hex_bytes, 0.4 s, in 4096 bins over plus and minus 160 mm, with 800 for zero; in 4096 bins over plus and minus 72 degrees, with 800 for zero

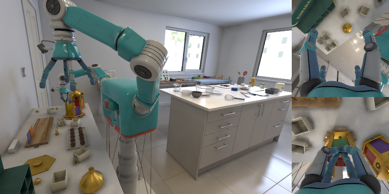R -721 417 1275, 0 100 2, 31 -2 95, 2, tips 0 -7 122, 8 0 122, 0 8 123, -8 0 122. L -246 93 471, 0 100 0, -55 0 83, 126, tips 0 73 123, 73 0 123, 0 -73 123, -73 0 123. Base. Camera 577, 1 27 96, 100 -4 0

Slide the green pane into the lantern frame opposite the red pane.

7FF8009D5800800800FFF80080080080080080080080080C800800800800800800800800800000800800800800800800800800800800800800800800800
